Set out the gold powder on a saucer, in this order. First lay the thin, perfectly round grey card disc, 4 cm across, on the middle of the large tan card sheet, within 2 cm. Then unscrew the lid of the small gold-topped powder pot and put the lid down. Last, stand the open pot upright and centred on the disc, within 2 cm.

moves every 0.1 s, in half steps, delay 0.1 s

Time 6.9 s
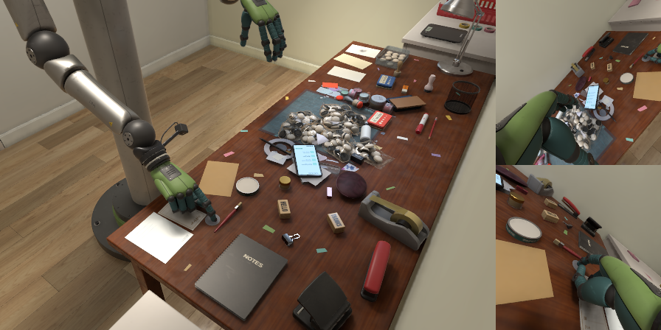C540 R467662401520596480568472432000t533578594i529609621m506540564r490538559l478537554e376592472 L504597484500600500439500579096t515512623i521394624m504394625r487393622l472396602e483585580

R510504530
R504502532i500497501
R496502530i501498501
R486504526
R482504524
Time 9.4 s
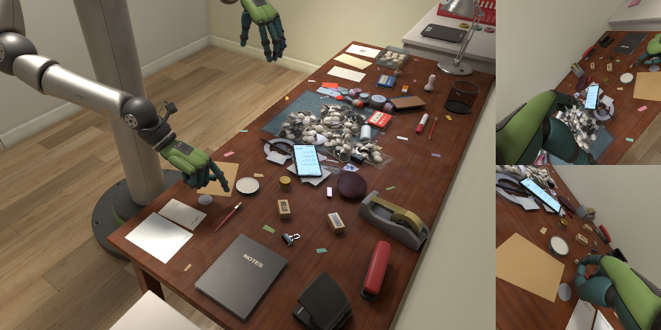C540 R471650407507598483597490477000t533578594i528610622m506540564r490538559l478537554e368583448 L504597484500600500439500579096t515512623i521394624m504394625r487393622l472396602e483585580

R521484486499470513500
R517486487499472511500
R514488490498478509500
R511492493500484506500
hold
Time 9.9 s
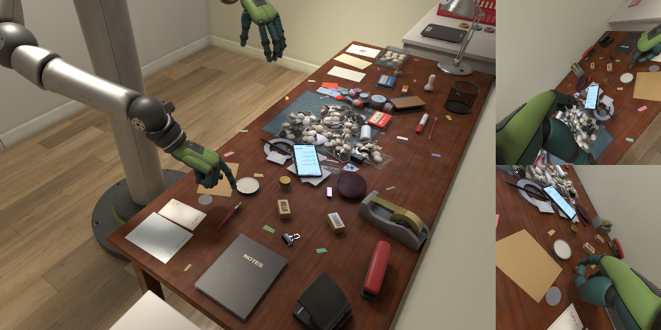C540 R475646404501599483600499500000t533578594i528610622m506540564r490538559l478537554e376575439 L504597484500600500439500579096t515512623i521394624m504394625r487393622l472396602e483585580

hold
R501500502500500500500
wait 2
Rt499492509i498499500m500500501
Rt495467527i493498502m500501504r500500502l500500501
Rt490438531i490497502m500502507l501500501
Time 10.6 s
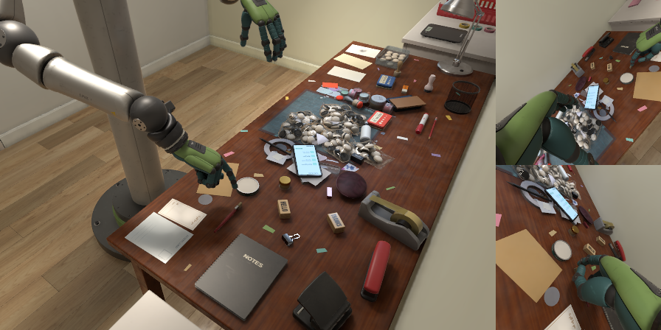C540 R476646404501599483600499501000t533574599i527610622m506540564r490538559l478537554e376575439 L504597484500600500439500579096t515512623i521394624m504394625r487393622l472396602e483585580

Rt487430521i491496502m501501506r500501504l501500502
Rt486440504i493496501m501501505r500501504l501501504
Rt491465496m500502504
hold
Rr500501501
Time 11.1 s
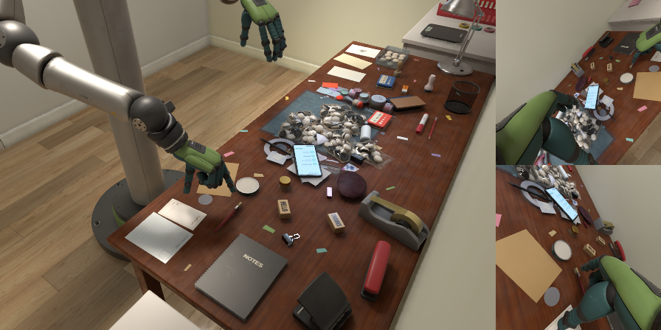C540 R476646404501599483600499501068t516491624i515606624m506543573r490539564l479538559e376575439 L504597484500600500439500579096t515512623i521394624m504394625r487393622l472396602e483585580

Rt499505501i500497501r500502502l500501501
R499504502t499511501i500492502
R497506503t500512501i500489502
R497508505500502500500t500510499i500488500
R497510505t500509493i500489494
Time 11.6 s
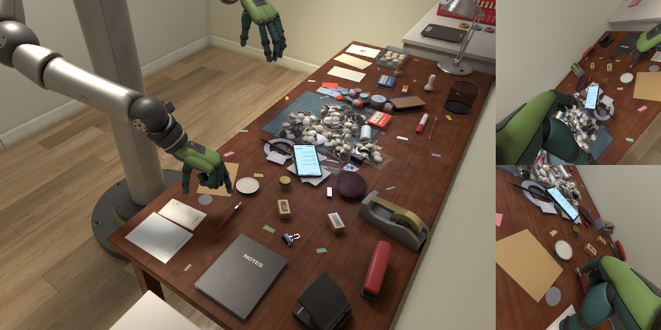C540 R475647404501599483600499500054t515500625i515595626m506543574r490540566l478539560e376575440 L504597484500600500439500579096t515512623i521394624m504394625r487393622l472396602e483585580

R496512507500502500500t500511486i500490489
R496514507498504501500t501511484i501489483
R496516507t501509488i501490487
R496518507500502500500t499504498i500497499
R497518503t500511497i501491499m500500498r500500498l501500498
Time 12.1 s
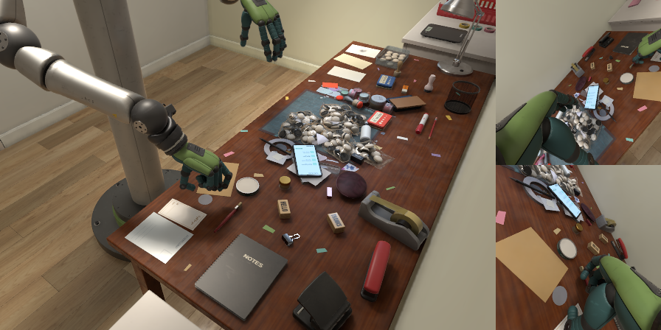C540 R474651406500598482600499498028t516516608i516577608m506543574r490540566l478539560e375577442 L504597484500600500439500579096t515512623i521394624m504394625r487393622l472396602e483585580

R498516501t500502499i500498499m500500501r500500501l501500500
R498514501i500500497m500500501r500500501
R498510501t500499499i500499498r500500501
R500508500t500499499i500500499
R500506500
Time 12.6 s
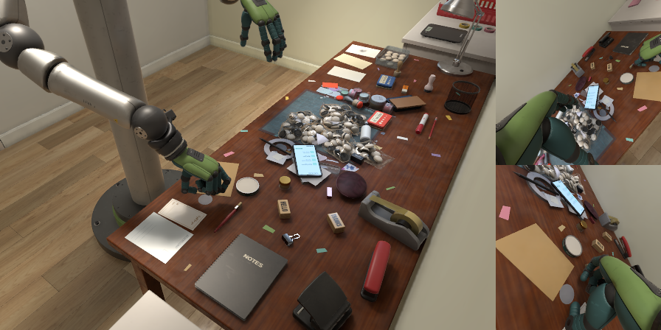C540 R474655407500598482600499497023t516520606i516573608m506543574r490540566l479539560e376578443 L504597484500600500439500579096t515512623i521394624m504394625r487393622l472396602e483585580

hold
Ri500501500
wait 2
R500504500
R498514499
R496522499
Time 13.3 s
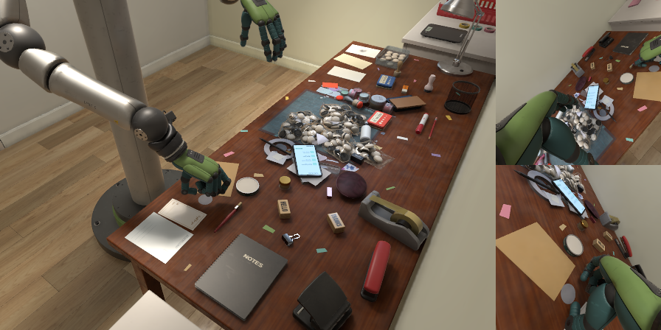C540 R474656407500598482600499497024t516520606i516574607m506543574r490540566l479539560e377578443 L504597484500600500439500579096t515512623i521394624m504394625r487393622l472396602e483585580

R498522499
R500518500
R500514500
R500510500
R498508501
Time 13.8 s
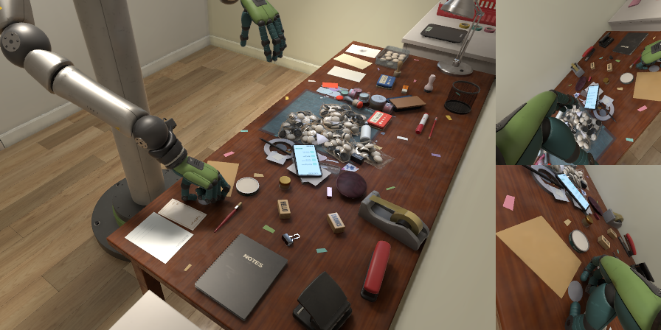C540 R473661406500598482600499497024t516520606i517574607m506543574r490540566l479539560e379578445 L504597484500600500439500579096t515512623i521394624m504394625r487393622l472396602e483585580

R498510501
hold
Rt501500501i499502502
Rt502500501
Ri499502503
Rt501500501
Ri499503503
Rt500502500i500498501
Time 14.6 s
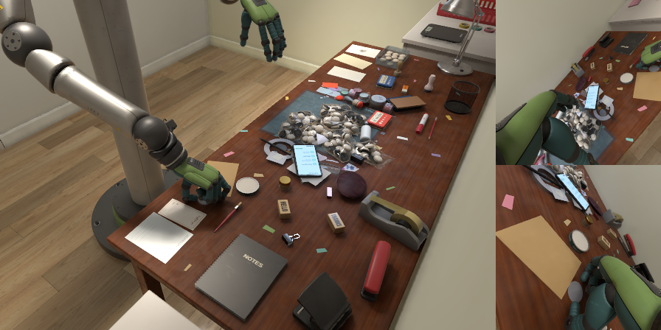C540 R474661406501598482600499498023t517520606i517572607m506543574r490540566l479539560e380578445 L504597484500600500439500579096t515512623i521394624m504394625r487393622l472396602e483585581

Rt500505500i500496501
Rt500505500
Rt500504500i500496501
Rt500503500i500496501
hold
Rt500498500i500499500
